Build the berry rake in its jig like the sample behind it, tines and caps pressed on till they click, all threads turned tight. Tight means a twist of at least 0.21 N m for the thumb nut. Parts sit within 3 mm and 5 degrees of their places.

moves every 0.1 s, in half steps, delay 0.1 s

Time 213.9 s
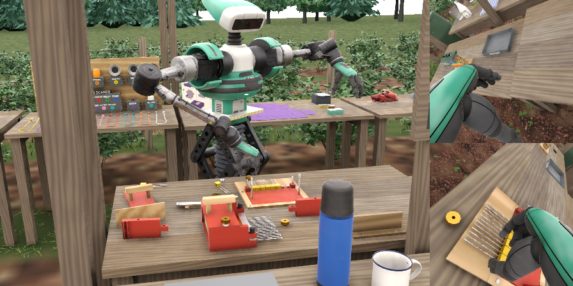C516 R527652661499600499596501529024t515520624i515574625m506543574r490540566l479539560e436560669 L638590728499600499429500571096t515512623i521394624m504394625r487393622l472396602e629553831

R457502514502420500500
R455502514500420500500
R455504512500420502500
R453504512500418502500e527500476
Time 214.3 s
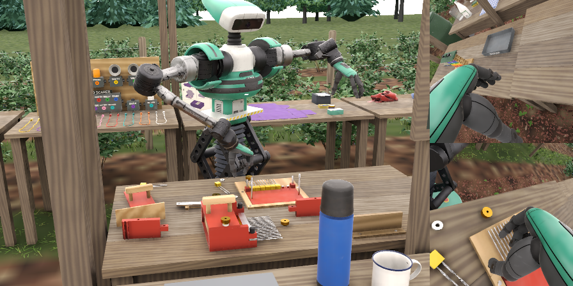C516 R518653664500600499567500574024t515520624i515574625m506543574r490540566l479539560e438561667 L638590728499600499429500571096t515512623i521394624m504394625r487393622l472396602e629553831

R453504512500418502500
R455504512500420502500
R453510514500420502500
R453512512500420502500
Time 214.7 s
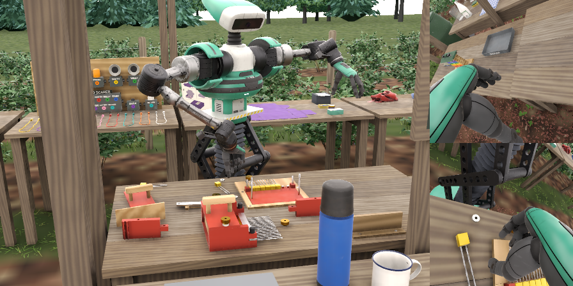C516 R509654666501600500518500598024t515520624i515574625m506543574r490540566l479539560e443561663 L638590728499600499429500571096t515512623i521394624m504394625r487393622l472396602e629552831

R453518512500420502500
R459524511500426502500
R469534508500444502500e532504482
R480536505500464502500
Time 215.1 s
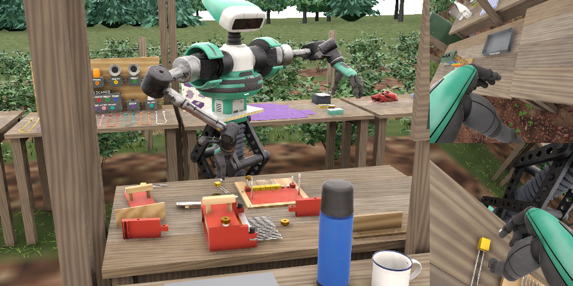C516 R500658669501600500467500594024t515520624i515574625m506543574r490540566l479539560e448562661 L638590728499600499429500571096t515512623i521394624m504394625r487393622l472396602e629552831

R492524501498482500500
R496510502
hold
hold
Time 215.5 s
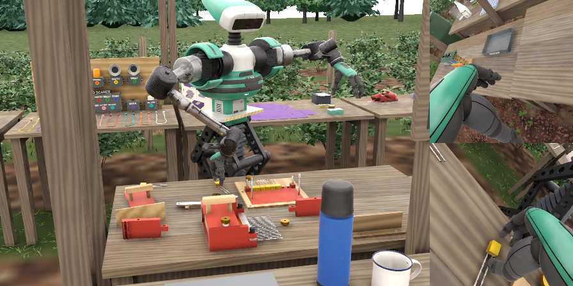C516 R499662669500600500456500590024t515520624i515574625m506543574r490540566l479539560e450562659 L638590728499600499429500571096t515512623i521394624m504394625r487393622l472396602e629553831

R498506500
R498512500t500506500i500494500
R500514500t500511500i500489500
R500512498i500489500e504510499
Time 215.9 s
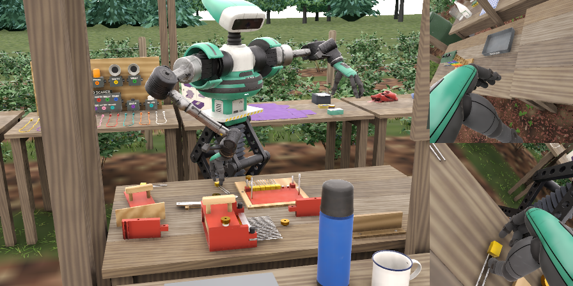C516 R498663669500600500456500590020t515522624i515572625m506543574r490540566l479539560e451563659 L638590728499600499429500571096t515512623i521394624m504394625r487393622l472396602e629553831

R500508500t500509500i500490500e498510502
Rt500501500i500497499
Rt501507498i501491497m500500498r500500498l500500498
R500502500t502515495i503485494m500500497r500500497
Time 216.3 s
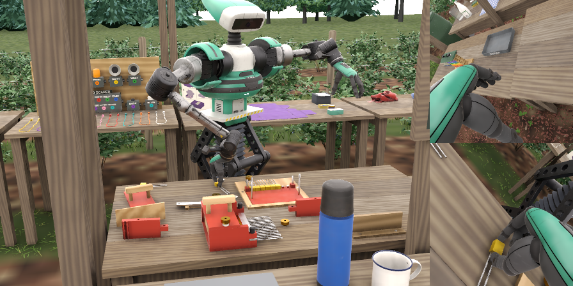C516 R498664669500600500456501590010t515529624i515563625m506543574r490540566l479539560e450564659 L638590728499600499429500571096t515512623i521394624m504394625r487393622l472396602e629552831

Rt502518494i503483494l501500497
Rt502518494i503483494m500500497r500500497
Rm500500497r500500497l501501497
Rm500500497
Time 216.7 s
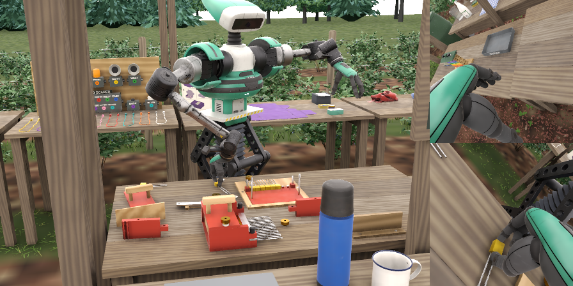C516 R498665669500600500456500590007t515531623i516562625m506544571r490540563l479539557e450564659 L638590728499600499429500571096t515512623i521394624m504394625r487393622l472396602e629552832

Rm500500497r500500497l500500498
Rm500500497l500500498
Rm500500497r500501497l500500498
R504490499500506500500
